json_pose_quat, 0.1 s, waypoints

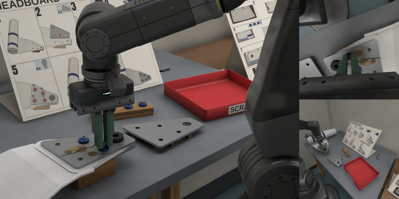R 263 252 75, 0 0 -100, -1 100 0, 8. Base. Camera -519 575 530, 81 -44 -40, -47 -88 1
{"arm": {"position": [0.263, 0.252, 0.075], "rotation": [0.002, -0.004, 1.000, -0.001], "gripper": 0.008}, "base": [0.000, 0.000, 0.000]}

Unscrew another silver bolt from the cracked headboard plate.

{"arm": {"position": [0.262, 0.252, 0.076], "rotation": [0.003, -0.364, 0.931, 0.000], "gripper": 0.000}}
